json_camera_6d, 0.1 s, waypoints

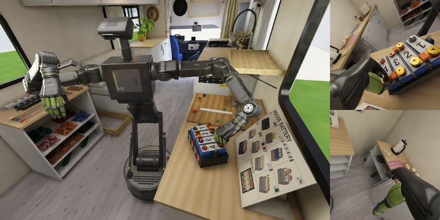R -455 -9 680, 6 83 56, 32 51 -79, 96, tips 15 -12 123, 21 106 124, 4 106 125, -13 107 122, -28 104 102. L 293 167 777, 6 83 56, 98 -15 10, 9, tips 15 -30 125, 15 -63 125, 6 -45 63, -10 -42 56, -22 -42 51. Base. Camera 726, -7 -83 -56
{"right": {"position": [-0.455, -0.009, 0.680], "rotation": [0.945, -0.226, 0.238, 0.323, 0.514, -0.795], "gripper": 0.096, "thumb": [0.015, -0.012, 0.123], "index": [0.021, 0.106, 0.124], "middle": [0.004, 0.106, 0.125], "ring": [-0.013, 0.107, 0.122], "little": [-0.028, 0.104, 0.102]}, "left": {"position": [0.293, 0.167, 0.777], "rotation": [-0.165, -0.543, 0.823, 0.984, -0.145, 0.101], "gripper": 0.009, "thumb": [0.015, -0.030, 0.125], "index": [0.015, -0.063, 0.125], "middle": [0.006, -0.045, 0.063], "ring": [-0.010, -0.042, 0.056], "little": [-0.022, -0.042, 0.051]}, "base": [0.000, 0.000, 0.000]}

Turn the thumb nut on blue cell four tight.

{"right": {"position": [-0.455, -0.009, 0.680], "rotation": [0.945, -0.227, 0.237, 0.323, 0.513, -0.795], "gripper": 0.096, "thumb": [0.015, -0.012, 0.123], "index": [0.021, 0.106, 0.124], "middle": [0.004, 0.106, 0.125], "ring": [-0.013, 0.107, 0.122], "little": [-0.028, 0.104, 0.102]}, "left": {"position": [0.292, 0.167, 0.777], "rotation": [-0.161, -0.542, 0.825, 0.985, -0.140, 0.101], "gripper": 0.006, "thumb": [0.015, -0.027, 0.125], "index": [0.015, -0.066, 0.125], "middle": [0.006, -0.045, 0.065], "ring": [-0.010, -0.041, 0.058], "little": [-0.022, -0.041, 0.053]}, "base": [0.000, 0.000, -0.001]}
